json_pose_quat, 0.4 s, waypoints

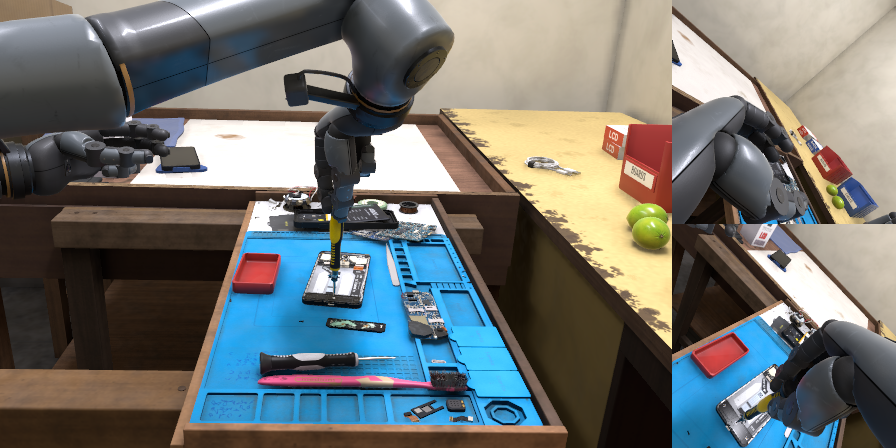R 723 -151 126, 2 7 -100, 15 99 8, 3, tips 17 35 123, 24 56 125, 6 54 124, -14 43 56. L 549 23 160, 89 -45 -2, -45 -89 -5, 43, tips 17 -17 124, 26 -76 125, 6 -76 125, -13 -40 67. Camera 451 -746 353, 39 85 -36, 91 -40 3
{"right": {"position": [0.723, -0.151, 0.126], "rotation": [0.005, 0.073, 0.997, 0.037], "gripper": 0.003, "thumb": [0.017, 0.035, 0.123], "index": [0.024, 0.056, 0.125], "middle": [0.006, 0.054, 0.124], "ring": [-0.014, 0.043, 0.056]}, "left": {"position": [0.549, 0.023, 0.160], "rotation": [0.148, 0.692, -0.183, 0.683], "gripper": 0.043, "thumb": [0.017, -0.017, 0.124], "index": [0.026, -0.076, 0.125], "middle": [0.006, -0.076, 0.125], "ring": [-0.013, -0.040, 0.067]}}

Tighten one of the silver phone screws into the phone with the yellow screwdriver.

{"right": {"position": [0.723, -0.151, 0.124], "rotation": [0.013, 0.289, 0.957, 0.034], "gripper": 0.000, "thumb": [0.018, 0.046, 0.119], "index": [0.024, 0.049, 0.122], "middle": [0.006, 0.049, 0.122]}, "left": {"ring": [-0.013, -0.040, 0.066]}}
